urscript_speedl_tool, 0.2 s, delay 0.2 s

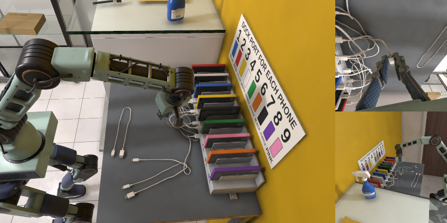R 13 710 536, -16 94 31, -88 0 -48, 15. Base. Camera 802, 3 79 61, 100 -4 0

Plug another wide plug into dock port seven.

speedl(in_tool([0.083, -0.050, -0.068, 0.37, -0.01, 1.02]), a=5)
rq_move(255)
set_base([0.000, 0.000, 0.00])
